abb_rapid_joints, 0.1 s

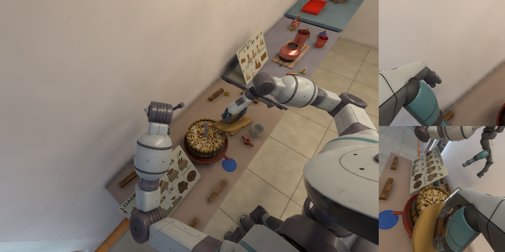R joints 48 63 -25 128 82 -72 -22, 543 -236 287, 7 -3 -100, 38 92 0, 38, tips 22 27 153, 30 93 155, 6 76 152. L joints 72 26 -36 110 30 -103 42, 752 104 362, 0 0 -100, -100 0 0, 119, tips 22 14 152, 30 -130 154, 6 -130 154. Torso joints 492. Base. Camera 244 264 1104, 44 -30 -85, -64 -77 -6
T_ROB_R: MoveAbsJ [47.6,62.7,-24.6,127.5,82.3,-71.7,-22.1], vmax, fine, tool0;
T_ROB_R: g_MoveTo 37.5;
T_ROB_R: Set_thumb [21.8,26.9,153.0];
T_ROB_R: Set_index [30.2,93.4,155.2];
T_ROB_R: Set_middle [5.9,76.3,151.8];
T_ROB_L: MoveAbsJ [71.9,26.4,-36.4,110.0,30.1,-103.4,42.1], vmax, fine, tool0;
T_ROB_L: g_MoveTo 119.0;
T_ROB_L: Set_thumb [21.5,13.5,151.9];
T_ROB_L: Set_index [29.9,-129.6,153.6];
T_ROB_L: Set_middle [5.8,-130.1,154.5];
Set_torso [492.3];
Set_base [0.0,0.0,0.0];

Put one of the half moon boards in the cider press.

T_ROB_R: MoveAbsJ [51.9,58.4,-27.8,128.3,84.5,-75.9,-27.1], vmax, fine, tool0;
T_ROB_R: g_MoveTo 23.0;
T_ROB_R: Set_thumb [25.7,50.9,147.0];
T_ROB_R: Set_index [29.2,68.4,149.2];
T_ROB_R: Set_middle [5.9,77.2,151.8];
T_ROB_L: MoveAbsJ [71.8,26.4,-36.3,110.0,30.2,-103.3,42.1], vmax, fine, tool0;
Set_base [-0.2,-0.1,0.0];
